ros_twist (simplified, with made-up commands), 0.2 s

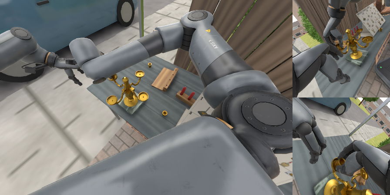R 541 2 210, -2 -2 -100, 87 -49 -1, 20, tips 16 29 124, 25 65 125, 6 66 125, -14 43 56. L 554 129 205, -26 -19 -95, 0 98 -20, 67, tips 17 -5 124, 27 -88 125, 6 -88 125, -13 -41 67. Base. Head -23 59. Camera 113 -26 601, 47 -20 -86, -39 -92 0

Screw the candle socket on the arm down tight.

right_twist: {linear: {x: 0.000, y: 0.000, z: 0.000}, angular: {x: 0.01, y: 0.01, z: -0.13}}
right_gripper: {position: 0.005}
right_thumb: {thumb_x: 0.000, thumb_y: 0.000, thumb_z: 0.000}
right_index: {index_x: 0.000, index_y: 0.000, index_z: 0.000}
right_middle: {middle_x: 0.000, middle_y: 0.000, middle_z: 0.000}
right_ring: {ring_x: 0.000, ring_y: 0.000, ring_z: 0.000}
left_twist: {linear: {x: 0.000, y: 0.000, z: 0.000}, angular: {x: 0.00, y: 0.00, z: 0.00}}
left_gripper: {position: 0.067}
left_thumb: {thumb_x: 0.000, thumb_y: 0.000, thumb_z: 0.000}
left_index: {index_x: 0.000, index_y: 0.000, index_z: 0.000}
left_middle: {middle_x: 0.000, middle_y: 0.000, middle_z: 0.000}
left_ring: {ring_x: 0.000, ring_y: 0.000, ring_z: 0.000}
cmd_vel: {linear: {x: 0.000, y: 0.000}, angular: {z: 0.00}}
head: {pan: 0.00, tilt: 0.00}
